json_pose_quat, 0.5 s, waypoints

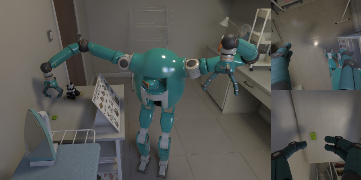R 336 -698 902, 0 1 -100, -33 94 1, 43, tips 0 -31 129, 12 29 131, -12 29 131. L 359 379 1152, 22 0 -97, 0 -100 0, 126, tips 0 75 145, 12 -74 147, -12 -74 147. Base. Camera 1262 224 1618, -83 -27 -49, -30 95 -1
{"right": {"position": [0.336, -0.698, 0.902], "rotation": [0.000, 0.168, -0.986, -0.005], "gripper": 0.043, "thumb": [0.000, -0.031, 0.129], "index": [0.012, 0.029, 0.131], "middle": [-0.012, 0.029, 0.131]}, "left": {"position": [0.359, 0.379, 1.152], "rotation": [0.000, -0.994, 0.000, -0.112], "gripper": 0.126, "thumb": [0.000, 0.075, 0.145], "index": [0.012, -0.074, 0.147], "middle": [-0.012, -0.074, 0.147]}, "base": [0.000, 0.000, 0.000]}

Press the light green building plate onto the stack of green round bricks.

{"right": {"position": [0.377, -0.688, 0.803], "rotation": [-0.003, 0.229, -0.973, -0.007], "index": [0.012, 0.030, 0.130], "middle": [-0.012, 0.029, 0.130]}}
